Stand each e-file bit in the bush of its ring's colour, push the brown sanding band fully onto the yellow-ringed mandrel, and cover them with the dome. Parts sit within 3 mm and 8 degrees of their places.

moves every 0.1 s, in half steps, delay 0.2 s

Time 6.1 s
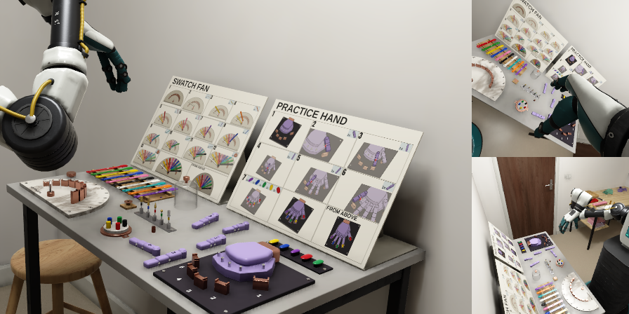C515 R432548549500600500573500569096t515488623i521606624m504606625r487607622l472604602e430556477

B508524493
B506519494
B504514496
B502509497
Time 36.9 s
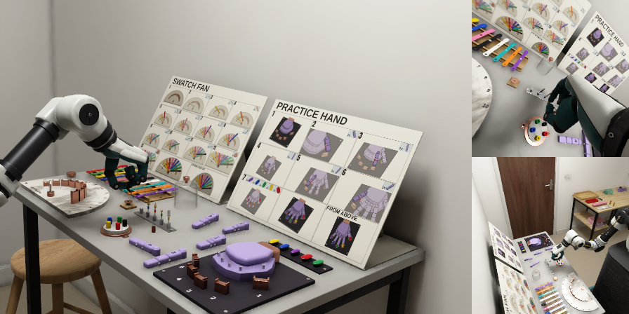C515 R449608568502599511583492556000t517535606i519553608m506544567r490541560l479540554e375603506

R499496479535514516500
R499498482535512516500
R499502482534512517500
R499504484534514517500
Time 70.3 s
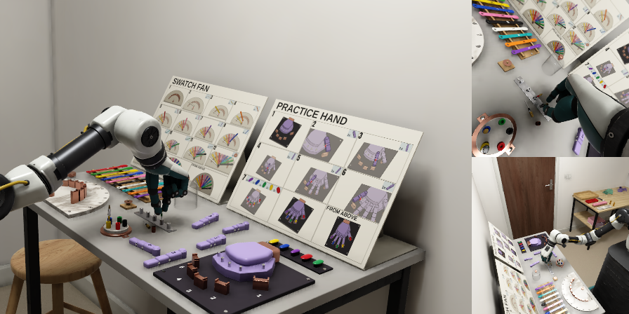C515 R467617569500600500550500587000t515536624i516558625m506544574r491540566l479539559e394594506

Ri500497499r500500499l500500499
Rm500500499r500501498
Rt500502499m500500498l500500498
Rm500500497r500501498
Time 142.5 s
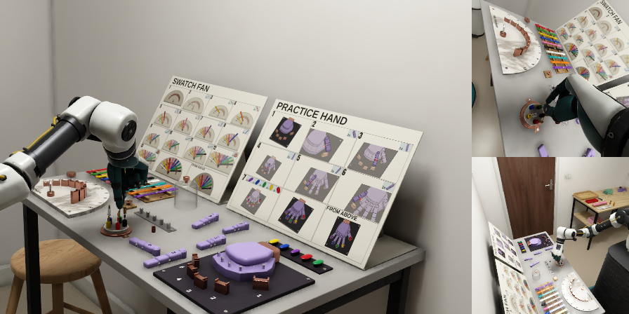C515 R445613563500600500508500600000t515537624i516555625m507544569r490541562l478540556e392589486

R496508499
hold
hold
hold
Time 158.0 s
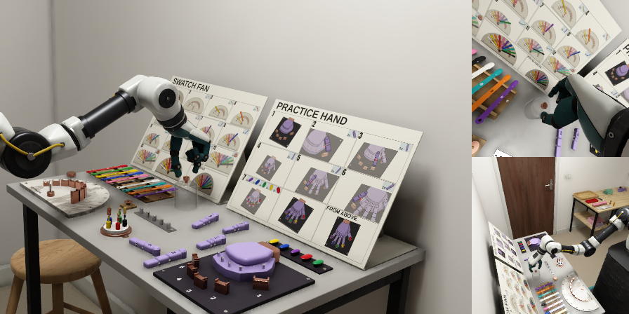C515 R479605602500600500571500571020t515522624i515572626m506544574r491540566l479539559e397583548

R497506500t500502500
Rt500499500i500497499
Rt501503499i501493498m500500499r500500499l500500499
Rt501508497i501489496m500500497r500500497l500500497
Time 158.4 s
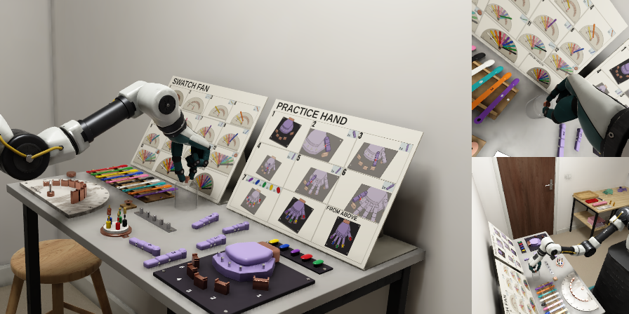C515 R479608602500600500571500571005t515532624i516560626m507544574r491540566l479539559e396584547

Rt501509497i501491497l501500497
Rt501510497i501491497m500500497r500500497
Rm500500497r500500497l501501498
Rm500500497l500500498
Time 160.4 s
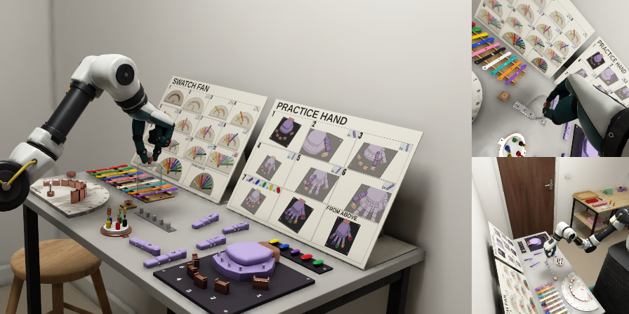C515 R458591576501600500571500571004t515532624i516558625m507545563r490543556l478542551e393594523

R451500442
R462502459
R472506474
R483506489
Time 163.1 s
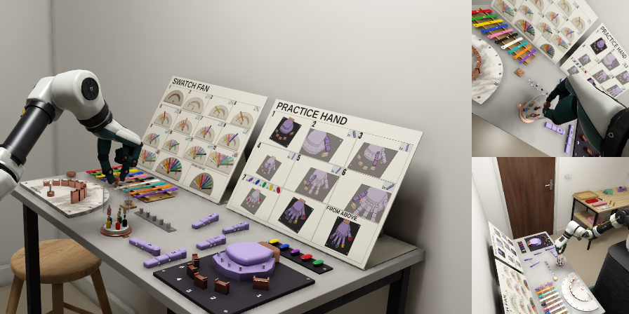C515 R445598559500600500571500571004t515532624i516558625m507545563r490543556l478542551e387593488

R497524503
R496518501
R497512500
R497506500
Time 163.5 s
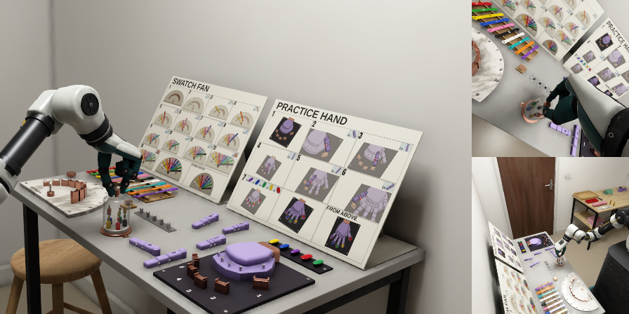C515 R444605559500600500571500571004t515532624i516558625m507545563r490543556l478542551e383596489

R497504500
hold
hold
hold
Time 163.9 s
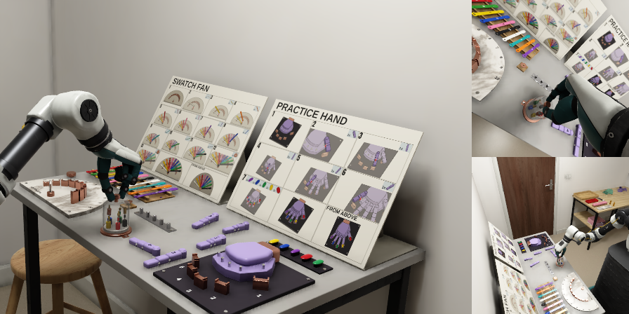C515 R444607559500600500571500571004t515532624i516558625m507545563r490543556l478542551e381597488

Rt501505499i501496499
Rt500501500i500499500
Rt500498500i500502500
Rt500496500i499504500
Rt500489500i499513500m500500502r500499502l500499501
Rt500486500i499516500m500497504r501496503l501497503
Rt500492500i500512500m500500505r500499505l501498505
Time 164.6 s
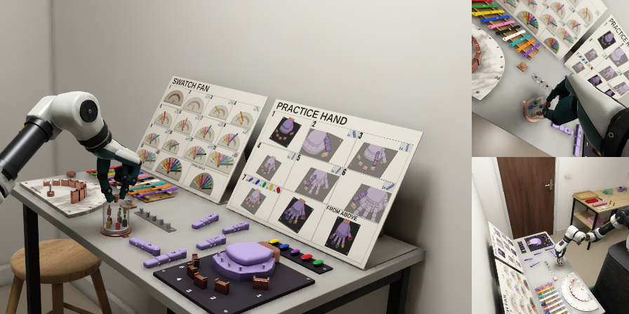C515 R444607559500600500571500571008t515529624i516560625m507545563r490543556l478542551e381597488

Rm499500506r500499504
Rm499500506r500501505
Rm500500505r500499505l500501503
R499496501m500500504
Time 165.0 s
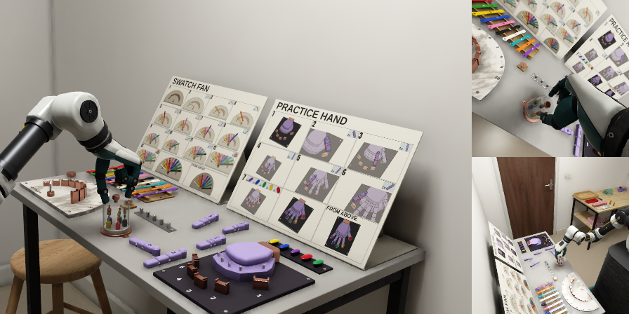C515 R444608559500600500571500571026t515518624i515575625m507544568r490541560l479539555e381597488

R499494501r500500502l500500502
R499484501r500500501l500500501
R497468503l500500501
R499448499
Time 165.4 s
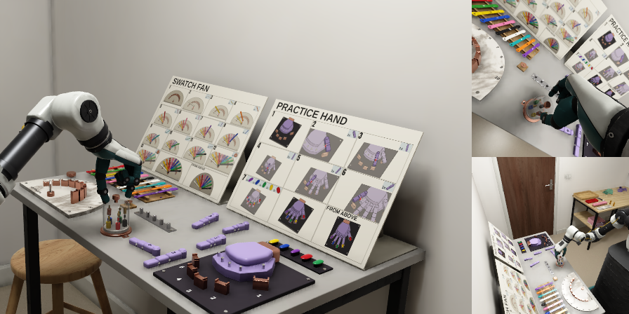C515 R444607559500600500571500571026t515519624i515575625m506544574r490540565l478540558e381597488

R500430492
R500430486l501499501
R500448483
R500464486
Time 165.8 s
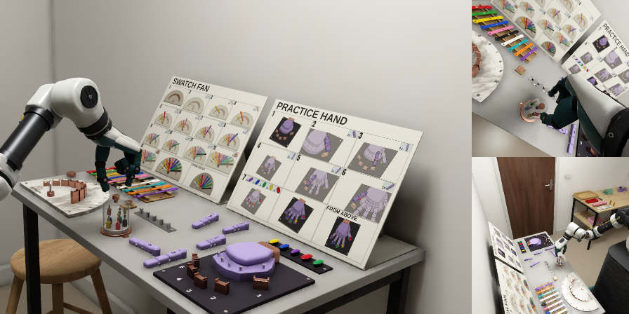C515 R444599558500600500571500571026t515519624i515575625m506544574r490540566l478540559e387592485

R500472486
R502474484
R503476483
R497478489
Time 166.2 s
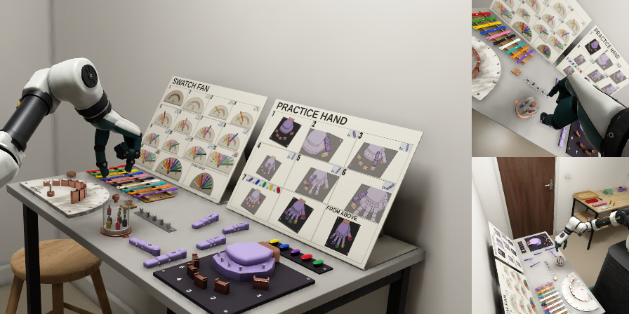C515 R445591554500600500571500571026t515519624i515575625m506544574r490540566l479539560e395579473

R494484497e526372449
Re513432479
hold
hold
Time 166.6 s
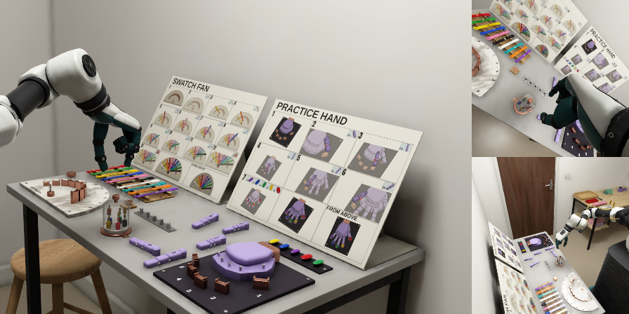C515 R445587551500600500571500571026t515519624i515575625m506544574r490540566l479539560e401553458

hold
hold
hold
hold
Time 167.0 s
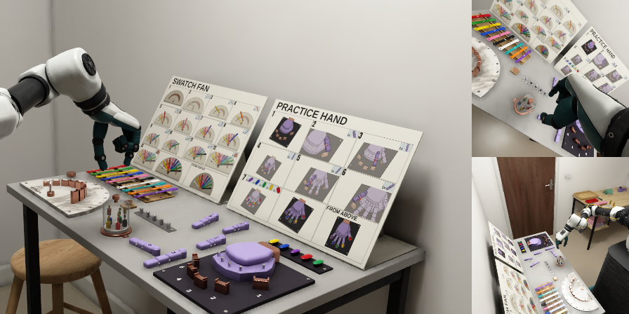C515 R445587551500600500571500571026t515519624i515575625m506544574r490540566l479539560e402550458

hold
hold
hold
hold
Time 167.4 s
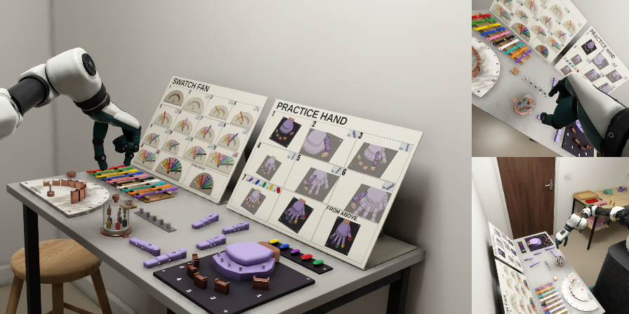C515 R445587551500600500571500571026t515519624i515575625m506544574r490540566l479539560e402550458

hold
hold
hold
hold
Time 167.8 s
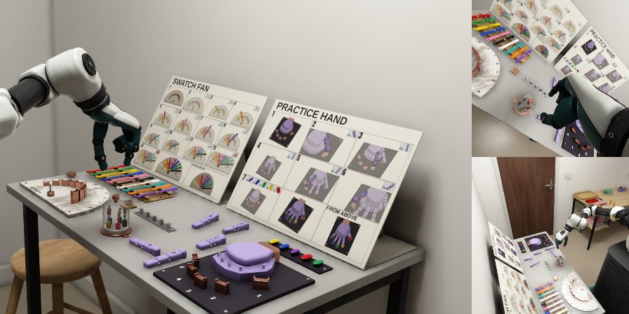C515 R445587551500600500571500571026t515519624i515575625m506544574r490540566l479539560e402550458

done
